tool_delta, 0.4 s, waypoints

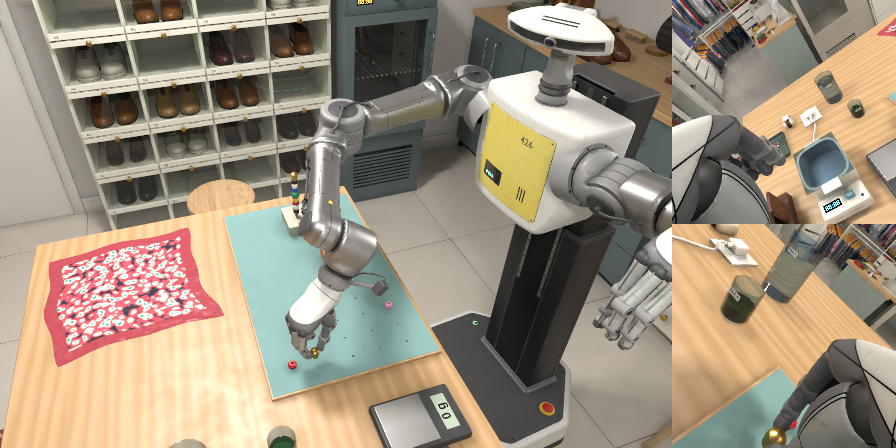R -48 838 657, 0 100 0, -78 0 -62, 4, tips 16 36 134, 17 64 135, 7 47 74, -11 44 66. L 371 473 431, 0 100 0, 92 0 40, 104, tips 9 10 133, 25 -112 135, 6 -113 135, -11 -113 131. Base. Camera 888, 0 62 78, 100 1 0

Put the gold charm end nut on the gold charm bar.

R433466459500501483496t501515495i502485495m500500496r500502495 L501500500500500500500 B500500500
